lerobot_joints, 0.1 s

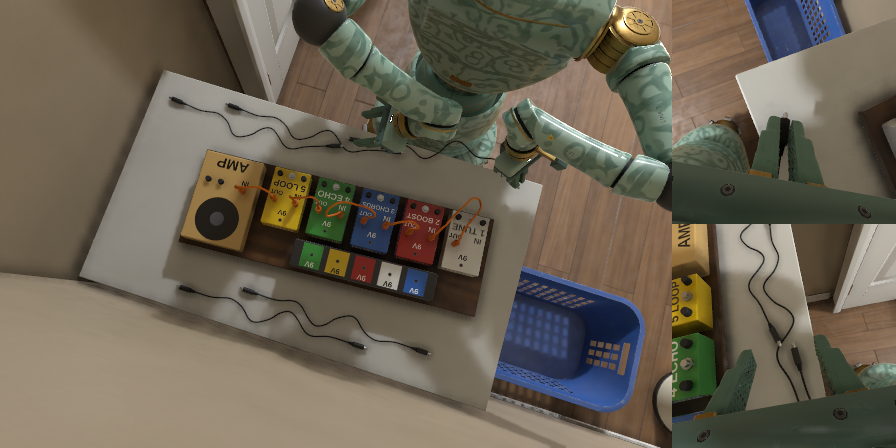R joints 133 11 -118 115 149 -127 39, 435 -155 912, 11 -66 -75, -99 -17 1, 58. L joints 119 39 -111 143 122 -120 29, 373 212 852, 18 35 -92, 90 -43 0, 10. Torso joints 194. Base. Camera 822 -42 1944, -16 -7 -98, -43 90 0
{"right_j1.pos": 132.9, "right_j2.pos": 10.8, "right_j3.pos": -117.7, "right_j4.pos": 115.1, "right_j5.pos": 148.8, "right_j6.pos": -127.2, "right_j7.pos": 38.9, "right_grip.pos": 53, "left_j1.pos": 119.2, "left_j2.pos": 38.5, "left_j3.pos": -110.7, "left_j4.pos": 143.2, "left_j5.pos": 122.5, "left_j6.pos": -119.7, "left_j7.pos": 28.7, "left_grip.pos": 9, "t1.pos": 194.1, "forward.pos": 0.0, "left.pos": 0.0, "turn_left.pos": 0.0}

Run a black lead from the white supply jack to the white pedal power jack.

{"right_j1.pos": 131.3, "right_j2.pos": 4.0, "right_j3.pos": -123.7, "right_j4.pos": 114.0, "right_j5.pos": 148.3, "right_j6.pos": -127.4, "right_j7.pos": 42.8, "right_grip.pos": 53, "left_j1.pos": 115.7, "left_j2.pos": 46.6, "left_j3.pos": -104.0, "left_j4.pos": 142.2, "left_j5.pos": 122.2, "left_j6.pos": -115.1, "left_j7.pos": 17.5, "left_grip.pos": 0, "t1.pos": 194.1, "forward.pos": 0.0, "left.pos": -0.1, "turn_left.pos": 0.0}
